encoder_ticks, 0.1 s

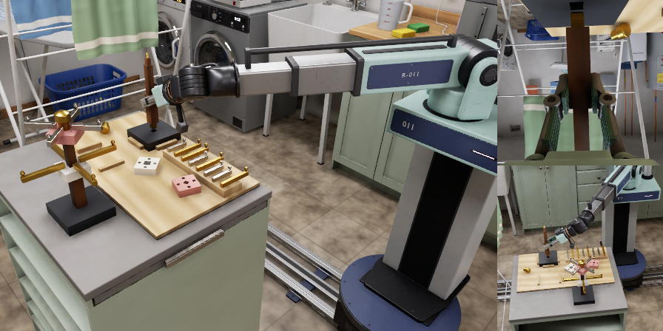R joints 34 87 134 109 -57 -59 74, 630 -594 129, 0 -87 -50, 100 0 0, 23. Torso joints 654. Base. Camera 1222 390 635, -60 -60 -53, -72 69 4
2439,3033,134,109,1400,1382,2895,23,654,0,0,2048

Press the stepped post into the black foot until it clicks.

2440,3032,134,109,1402,1383,2894,0,654,0,0,2048
